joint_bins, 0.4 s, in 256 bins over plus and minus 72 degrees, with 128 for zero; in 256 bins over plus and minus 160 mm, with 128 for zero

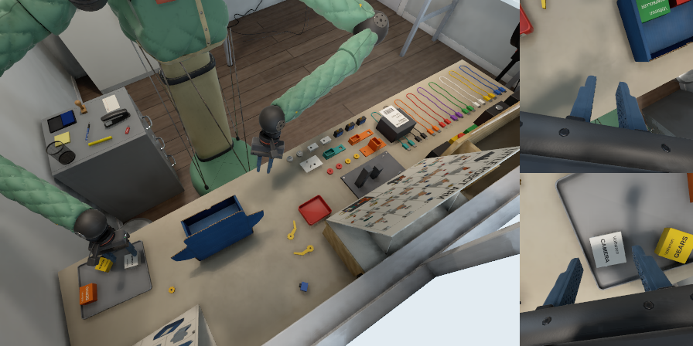R joints 35 76 -72 105 52 -50 56, 602 -573 88, 25 -6 -97, -24 -97 0, 63. L joints 58 40 -89 119 50 -65 47, 611 12 196, 20 -31 -93, -59 -80 14, 26. Torso joints 941. Base. Camera 1050 -217 1033, -45 22 -87, 50 86 -4

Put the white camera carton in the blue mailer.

126 126 128 125 127 130 128 146 128 128 128 128 128 128 128 61 128 128 128 128
